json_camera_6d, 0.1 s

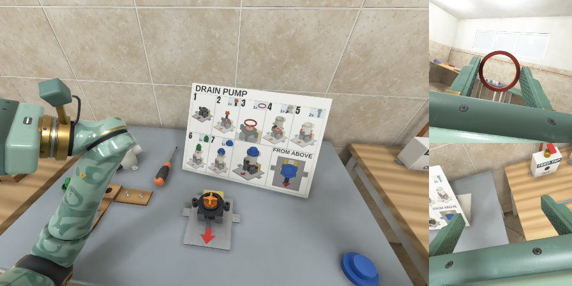R 461 -36 201, 18 3 98, 98 11 -18, 110. L -341 -18 183, -74 -7 -67, -52 -58 63, 57. Base. Head 8 39. Camera 487, 0 -78 -63
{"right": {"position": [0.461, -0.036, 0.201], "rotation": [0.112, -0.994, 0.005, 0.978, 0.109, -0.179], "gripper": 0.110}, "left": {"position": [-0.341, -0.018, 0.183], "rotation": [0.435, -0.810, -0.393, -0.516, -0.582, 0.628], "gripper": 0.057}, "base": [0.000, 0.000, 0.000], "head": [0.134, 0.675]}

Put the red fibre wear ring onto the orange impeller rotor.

{"right": {"position": [0.461, -0.036, 0.201], "rotation": [0.111, -0.994, 0.005, 0.978, 0.109, -0.178], "gripper": 0.110}, "left": {"position": [-0.302, -0.003, 0.158], "rotation": [0.540, -0.725, -0.428, -0.603, -0.688, 0.404], "gripper": 0.047}, "base": [0.000, 0.000, 0.000], "head": [0.133, 0.675]}
